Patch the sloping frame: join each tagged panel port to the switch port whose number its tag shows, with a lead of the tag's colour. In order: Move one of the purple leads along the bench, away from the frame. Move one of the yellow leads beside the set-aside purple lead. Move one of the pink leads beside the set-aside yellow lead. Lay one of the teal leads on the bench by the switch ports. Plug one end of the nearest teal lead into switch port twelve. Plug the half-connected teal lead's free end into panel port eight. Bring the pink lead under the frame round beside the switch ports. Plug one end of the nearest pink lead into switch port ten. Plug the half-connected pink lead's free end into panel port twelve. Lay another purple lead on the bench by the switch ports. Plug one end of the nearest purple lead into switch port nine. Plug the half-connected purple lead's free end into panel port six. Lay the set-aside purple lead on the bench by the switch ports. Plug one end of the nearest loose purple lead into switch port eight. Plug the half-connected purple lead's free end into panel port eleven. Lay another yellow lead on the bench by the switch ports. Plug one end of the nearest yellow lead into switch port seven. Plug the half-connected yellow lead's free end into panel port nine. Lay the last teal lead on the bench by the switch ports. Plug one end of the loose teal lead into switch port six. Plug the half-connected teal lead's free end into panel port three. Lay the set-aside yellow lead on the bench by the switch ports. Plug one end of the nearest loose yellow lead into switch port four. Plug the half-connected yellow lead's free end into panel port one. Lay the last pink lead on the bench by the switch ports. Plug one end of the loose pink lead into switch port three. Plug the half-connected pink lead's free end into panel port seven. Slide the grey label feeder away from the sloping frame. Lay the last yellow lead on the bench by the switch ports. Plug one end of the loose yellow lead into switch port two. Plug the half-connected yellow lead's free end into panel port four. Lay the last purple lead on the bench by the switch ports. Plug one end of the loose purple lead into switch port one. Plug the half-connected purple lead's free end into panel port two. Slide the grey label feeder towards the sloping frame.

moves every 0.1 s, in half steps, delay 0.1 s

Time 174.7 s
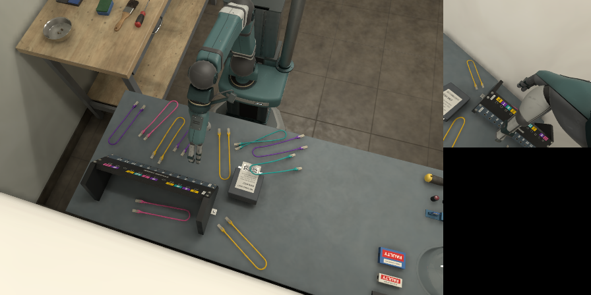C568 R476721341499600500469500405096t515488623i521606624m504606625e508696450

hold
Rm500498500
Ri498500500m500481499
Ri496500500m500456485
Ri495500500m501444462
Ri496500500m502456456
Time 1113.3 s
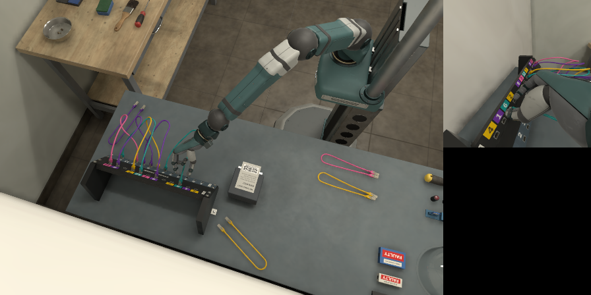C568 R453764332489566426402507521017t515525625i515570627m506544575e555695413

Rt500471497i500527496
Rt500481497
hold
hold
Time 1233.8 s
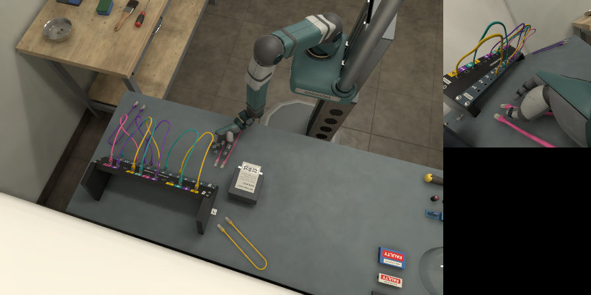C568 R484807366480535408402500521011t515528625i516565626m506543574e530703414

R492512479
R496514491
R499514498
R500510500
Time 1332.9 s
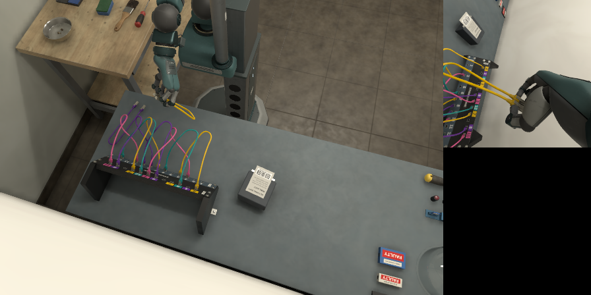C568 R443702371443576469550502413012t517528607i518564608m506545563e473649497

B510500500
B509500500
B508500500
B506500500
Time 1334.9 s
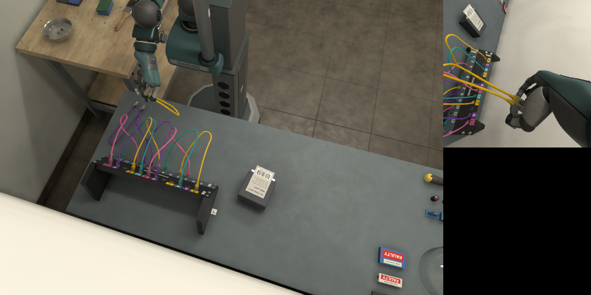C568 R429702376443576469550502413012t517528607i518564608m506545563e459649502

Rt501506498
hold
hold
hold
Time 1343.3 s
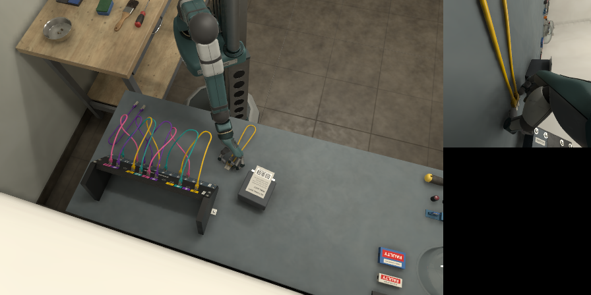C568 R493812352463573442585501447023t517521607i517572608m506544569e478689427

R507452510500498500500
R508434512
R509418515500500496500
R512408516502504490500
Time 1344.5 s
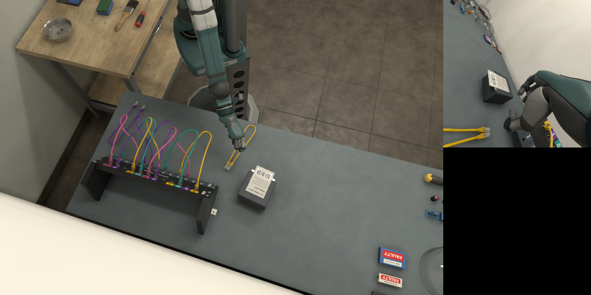C568 R503773360503593462536464414022t517521607i517572608m506543574e473663453

R518444516513544421500
R518446516515542420500
R518450514516540422500
R518452514515536424500
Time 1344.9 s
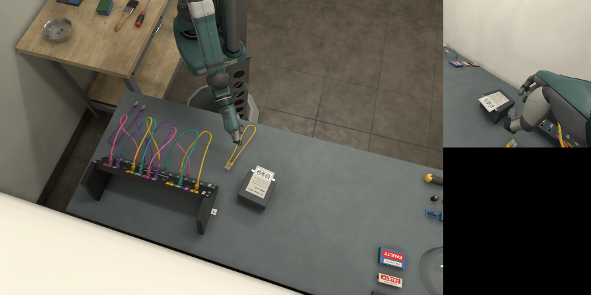C568 R508761363543583465486467407022t517521607i517572608m506543574e471658460

R518456514514530431500
R514464511511524444500
R511474508509516458500
R510482506506512471500
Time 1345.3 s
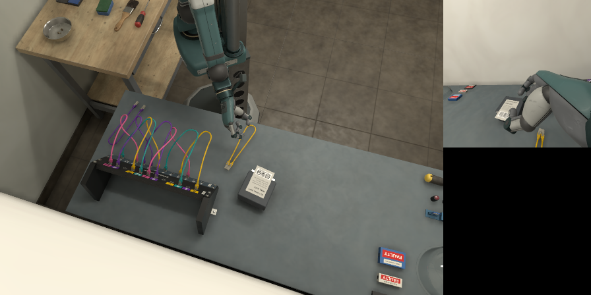C568 R513751366570559459455492411022t517521607i517572608m506543574e470656465

R506490504503506483500
hold
hold
hold
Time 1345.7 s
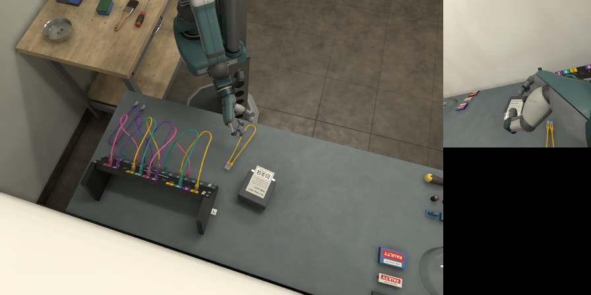C568 R514748367575550457450501414022t517521607i517572608m506543574e470655467

B500500495
B500500485
B500500470
R497500499 B500500457
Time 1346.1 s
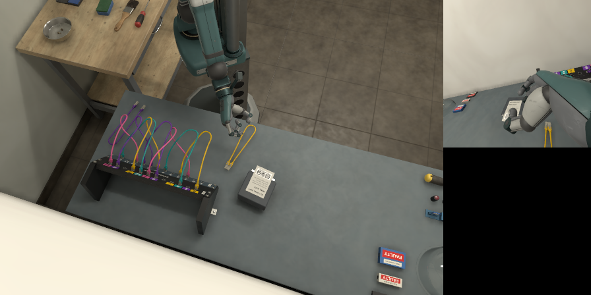C568 R511748366574550455448501415022t517521607i517572608m506543574e469655467

B500500446
R498500501 B500500437
R498500501 B500500429
B500500424
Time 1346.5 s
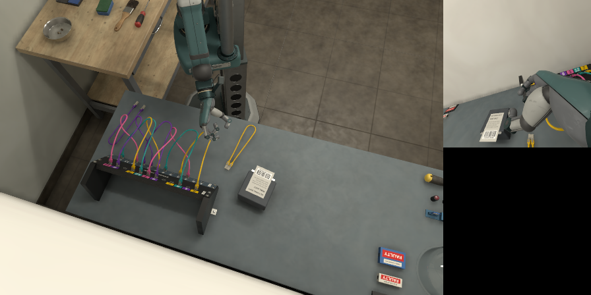C568 R492748362567550445436501423022t517521607i517572608m506543574e464655467

B500500421
R498498501 B500500421
B500500423
B500500428
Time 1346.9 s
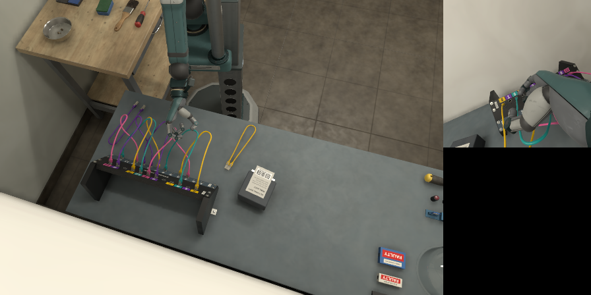C568 R455748362551550430419501441022t517521607i517572608m506543574e456655471

B500500435
B500500443
R500500500 B500500454
R502500499 B500500467
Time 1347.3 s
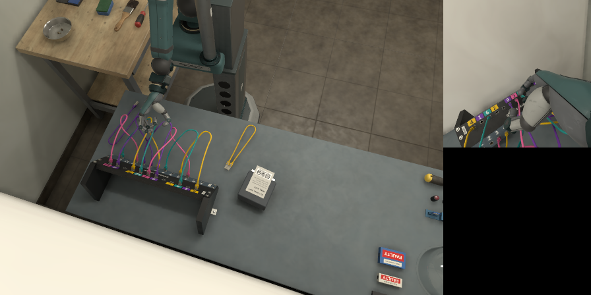C568 R430748367538550422410501457022t517521607i517572608m506543574e451655474

B500500480
hold
R503500501
hold
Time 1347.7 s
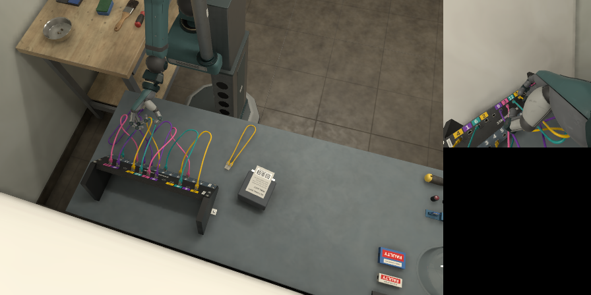C568 R424748370534550420408501462022t517521607i517572608m506543574e449655476

R500500500
hold
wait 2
B498500500
B493500500
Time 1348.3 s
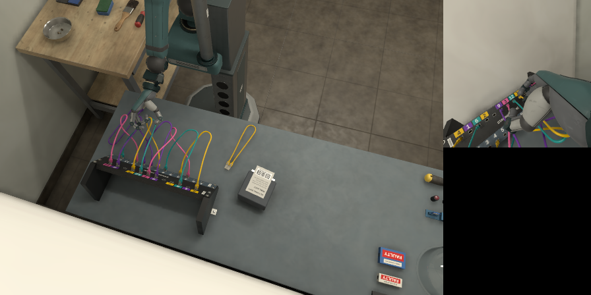C568 R424748369534550420408501461022t517521607i517572608m506543574e449655476

B486500500
B480500500
B473500501
B467500501
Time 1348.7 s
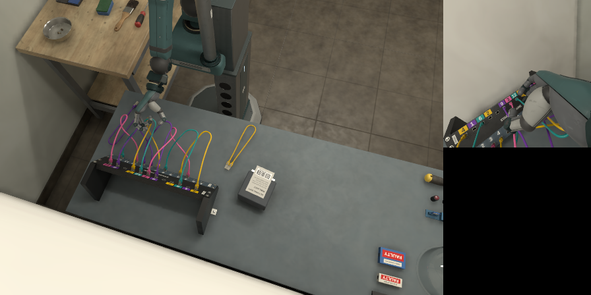C568 R429748368534550420408501461022t517521607i517572608m506543574e454655474

B461500501
B456500501
B450500502
B445500502
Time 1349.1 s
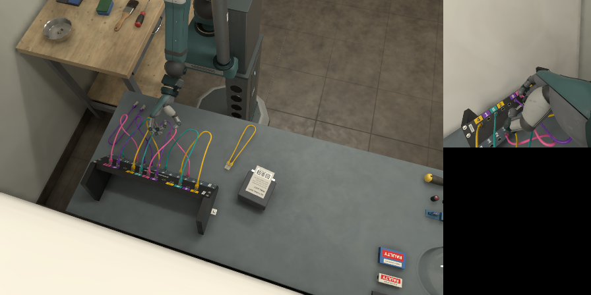C568 R444748363534550420408501461022t517521607i517572608m506543574e469655469

B441500502
B436500502
B433500502
B430500502
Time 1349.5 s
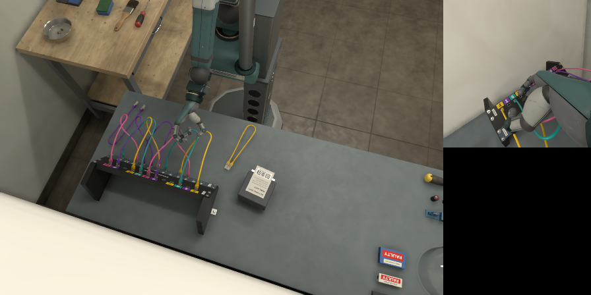C568 R467748355535550421408501461022t517521607i517572608m506543574e492655462

B427500503
B426500503
B424500503
B424500502
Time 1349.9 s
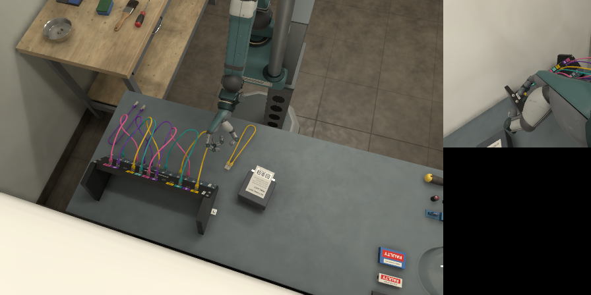C568 R497748346535550421408501460022t517521607i517572608m506543574e521655452

B423500502
B424500502
B425500503
B426499503
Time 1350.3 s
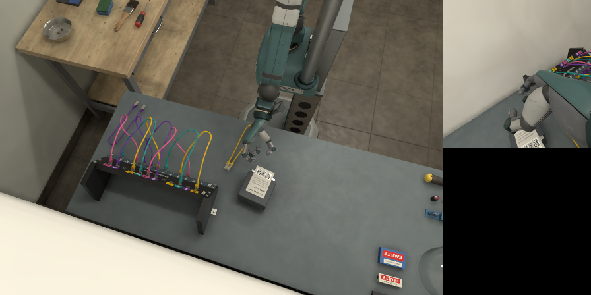C568 R528748336536550421409501460022t517521607i517572608m506543574e551655443

B428499503
B430500501
B434500499
B438500501
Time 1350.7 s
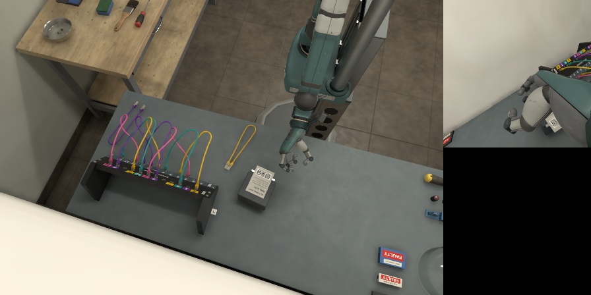C568 R555748327536550421409501459022t517521607i517572608m506543574e580655434

B442500502
B447500502
B452500502
B457500502
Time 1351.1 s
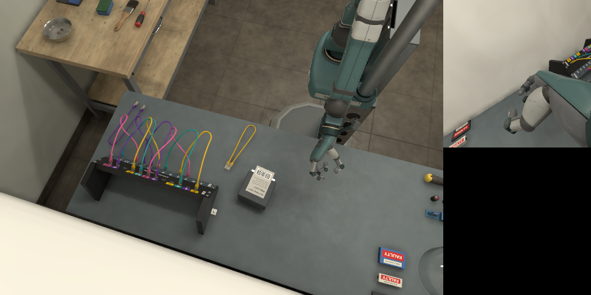C568 R580748320536550421409501459022t517521607i517572608m506543574e604655426

B463500501
B469500501
B475500500
B481500500
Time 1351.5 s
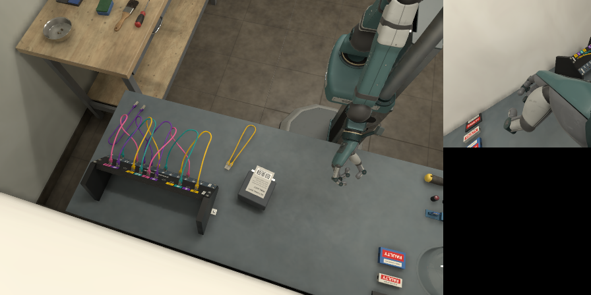C568 R597748315537550422409501458022t517521607i517572608m506543574e619655422

B488500500
hold
hold
hold
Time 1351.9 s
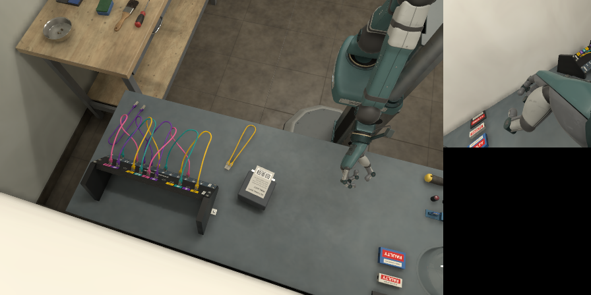C568 R604748313537550422409501458022t517521607i517572608m506543574e625655420

Ri499501501
Rt501496507i498506509
Rt502485515i497519516
Rt500474516i499525515
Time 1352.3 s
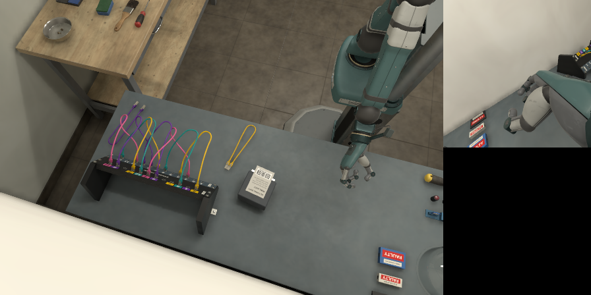C568 R603748313537550422409501458023t517521608i516574610m506543574e624655420

Rt500472510i501525507
hold
Rt498491500i501507499
Rt498496499
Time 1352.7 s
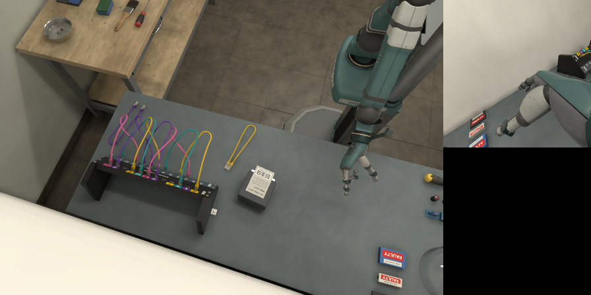C568 R603748313537550422409501458067t517492624i515604624m506543574e624655420

hold
R493502503500502500500t499512501i499490501
R481508511500504500500t499513501i499488501
R464514522497508499500t500512501i500488501
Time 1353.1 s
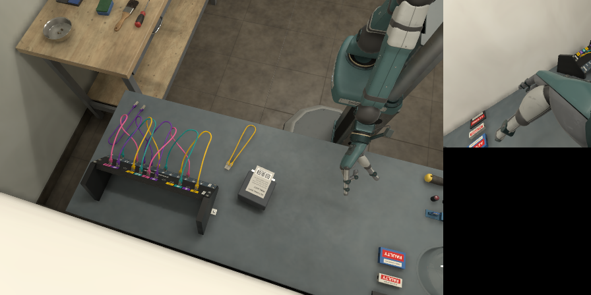C568 R603748313537550421409501458068t516490624i516603625m506543574e624655420

R445522533497514499500t500511500i500488500
R425530542497518499500t500512500i500488500
R409538552497522499500t500512500i500488500
R398542559496526500500t500511500i500488500
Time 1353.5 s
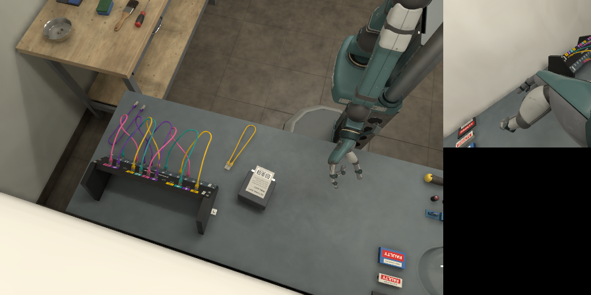C568 R592753319530549418406501467043t515506625i515586625m506543574e621657419

R390544563495528498500t500510500i500488500
R388544564495528498500t500509500i500488500
R387546564496530500500t500509500i500495500
R387546564496528500500t500509500i500494500
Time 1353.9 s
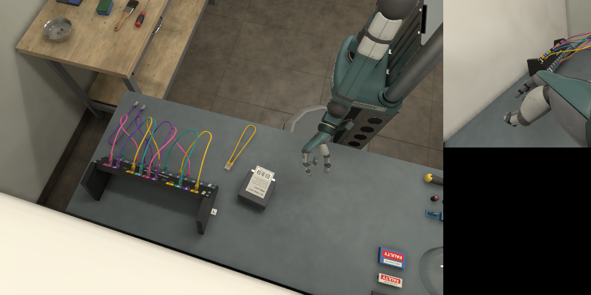C568 R573760329516546413402501483026t515518625i515573626m506543574e611661415

R385544565496528500500t500502499i500496499
R385544565496528500500t500503500i500496500
R386546567496528500500t500503499i500496499
R387546564495528503500t501509498i501493498m500500498
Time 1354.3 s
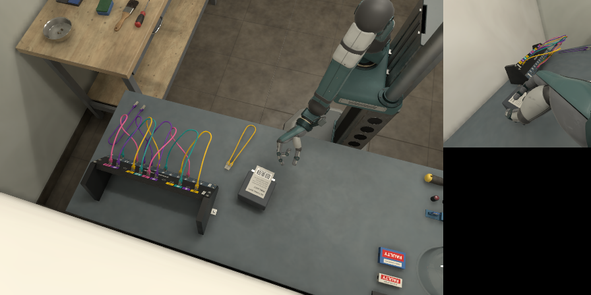C568 R550770341498543410400502503015t515525624i515567625m506543574e597668412

R387546564495526503500t500501500i500498500m500501500
R388546566496526502500t500504499i500496499m500500499
R386544567496526502500t499498501i499503501m500500501
R387544564496524502500t499498501i499503501
